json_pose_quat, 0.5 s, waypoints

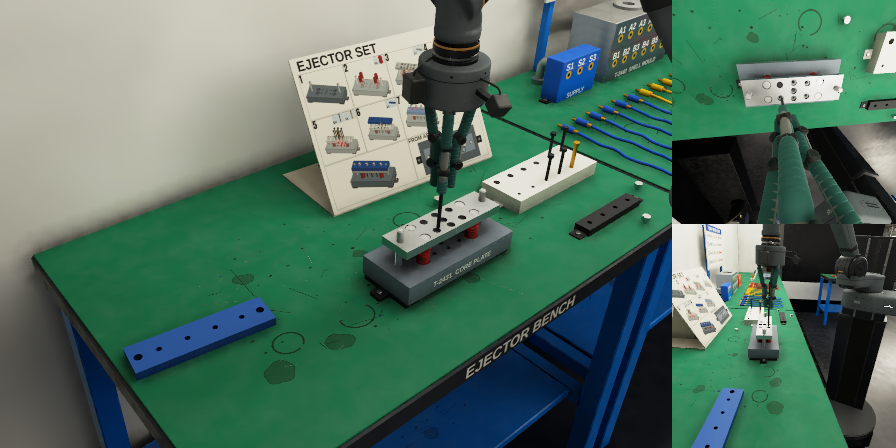R 480 -301 184, -1 0 -100, -34 -94 1, 11. Base. Camera 790 575 722, -13 -82 -56, -99 16 0
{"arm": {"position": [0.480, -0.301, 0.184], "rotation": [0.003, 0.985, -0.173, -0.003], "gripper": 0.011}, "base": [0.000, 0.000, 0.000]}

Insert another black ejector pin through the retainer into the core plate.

{"arm": {"position": [0.482, -0.300, 0.173], "rotation": [0.002, 0.985, -0.173, -0.003], "gripper": 0.000}}
